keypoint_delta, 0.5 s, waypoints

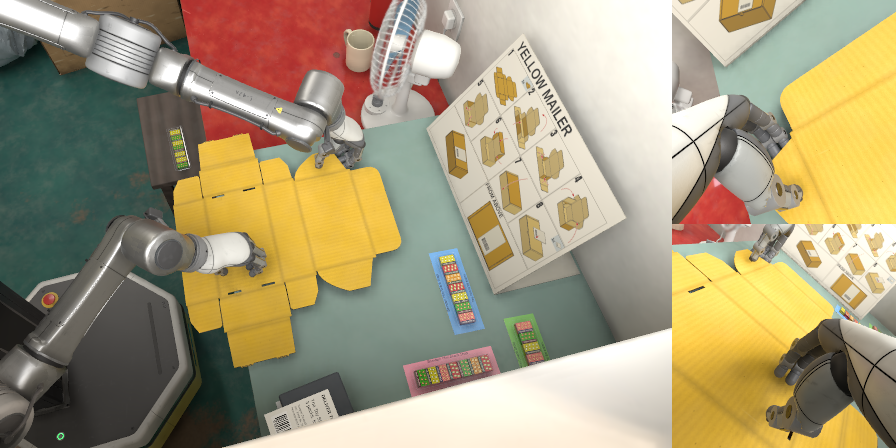R -159 1011 429, 1 100 1, 93 -2 37, 34, tips 14 25 134, 25 76 136, 6 75 135, -11 76 131. L 30 1015 675, -34 94 -7, -88 -34 -34, 41, tips 14 -22 134, 25 -80 135, 7 -80 135, -11 -80 131. Base. Camera 1823, 3 89 46, 100 -4 0

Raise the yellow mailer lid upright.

R522524507482497491490504495t500501500i500500500m500500500 L498498500497500499505503502t500500500i500500500m500500500r500500500 B500500500
